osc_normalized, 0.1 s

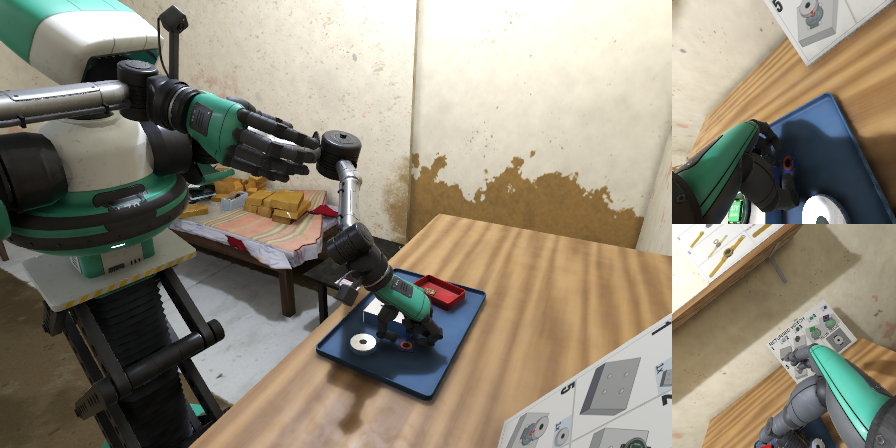R 450 116 399, 43 83 -35, 88 -48 -6, 96, tips 15 -12 123, 21 106 124, 4 106 125, -13 107 122, -28 104 102. L 543 272 7, -6 10 -99, -90 -44 1, 22, tips 16 -21 107, 17 -72 108, 6 -44 74, -10 -40 66, -21 -39 59. Base. Camera 851 -250 502, -62 68 -39, 75 66 -3

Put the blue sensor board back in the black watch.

[0.000, 0.000, 0.000, 0.000, 0.000, 0.000, -1.00, 0.000, 0.000, 0.000, 0.000, 0.000, 0.000, 0.000, 0.000, 0.000, 0.000, 0.000, 0.000, 0.000, 0.000, 0.000, -0.002, -0.001, -0.008, 0.000, 0.000, 0.000, 0.54, 0.000, 0.000, 0.000, 0.000, 0.000, 0.000, 0.000, 0.000, 0.000, 0.000, 0.000, 0.000, 0.000, 0.000, 0.000, 0.000, 0.000, 0.000]
